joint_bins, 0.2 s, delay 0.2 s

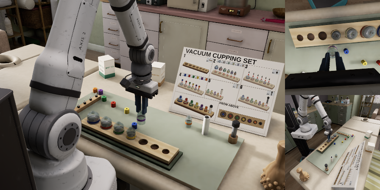R joints 17 25 125 0 30 4, 462 -124 152, 1 0 -100, 36 93 0, 15. Torso joints 518. Base. Camera -394 -309 698, 86 18 -48, 21 -98 1

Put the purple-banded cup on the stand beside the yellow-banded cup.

131 136 132 128 116 125 21 128 128 128 128
